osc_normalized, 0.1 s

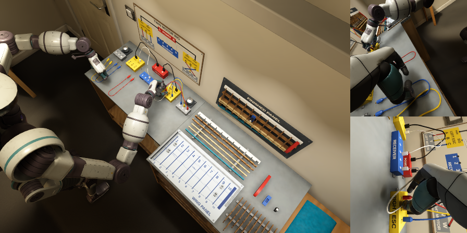R 850 -156 38, 68 -32 -66, 56 81 18, 13, tips 22 35 152, 23 83 154, 9 54 93. L 616 243 29, 0 0 -100, -3 100 0, 7, tips 24 -39 133, 26 -78 135, 9 -54 93. Base. Camera 286 -821 1421, 30 31 -90, 70 -71 -1

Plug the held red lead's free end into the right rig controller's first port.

[0.000, 0.000, 0.000, 0.000, 0.000, 0.000, 0.91, 0.001, 0.041, -0.012, 0.006, -0.033, -0.006, 0.000, -0.002, -0.019, 0.000, 0.000, 0.000, 0.000, 0.000, 0.000, 0.88, 0.000, 0.000, 0.000, 0.000, 0.000, 0.000, 0.000, 0.000, 0.000, 0.000, 0.000, 0.000]
